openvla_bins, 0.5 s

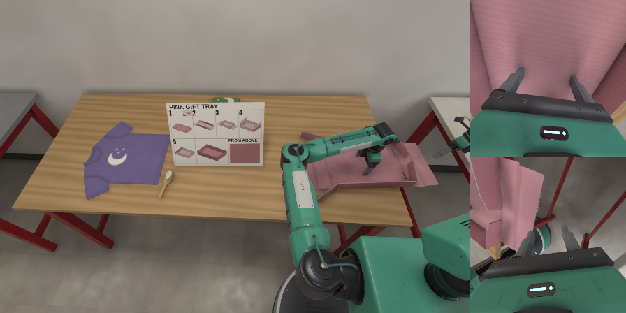R 936 -8 1127, -44 55 71, 79 -13 60, 56. L 585 32 1131, 4 58 81, 1 82 -58, 95. Base. Camera 1777, -4 -58 -81

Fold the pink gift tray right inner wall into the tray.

134 150 136 105 131 182 130 128 129 129 128 128 128 222 128 128 128
